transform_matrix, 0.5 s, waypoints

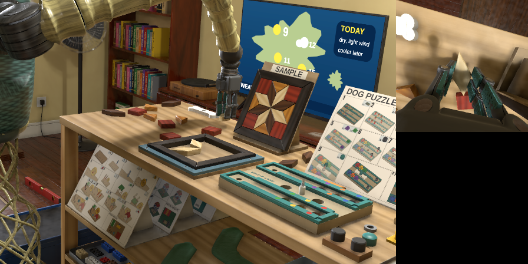R 889 -274 962, 1 0 -100, -19 -98 0, 37. Base. Camera -739 -1576 1486, 72 64 -28, 68 -73 7
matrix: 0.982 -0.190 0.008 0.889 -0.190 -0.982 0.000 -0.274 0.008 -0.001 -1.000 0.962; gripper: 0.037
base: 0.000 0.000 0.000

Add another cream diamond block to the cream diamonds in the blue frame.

matrix: 0.924 -0.382 0.000 0.797 -0.382 -0.924 -0.005 -0.317 0.002 0.005 -1.000 0.993; gripper: 0.000
